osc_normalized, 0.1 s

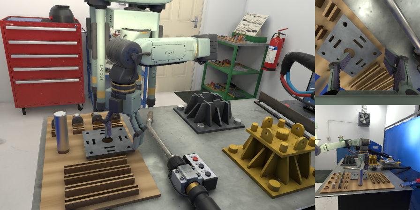R 693 -169 62, 0 0 -100, 71 70 0, 89. Base. Camera 1265 -314 432, -84 36 -40, 36 93 8

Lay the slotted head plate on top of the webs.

[0.000, 0.000, -0.019, 0.000, 0.000, 0.000, -0.48, 0.000, 0.000, 0.000]
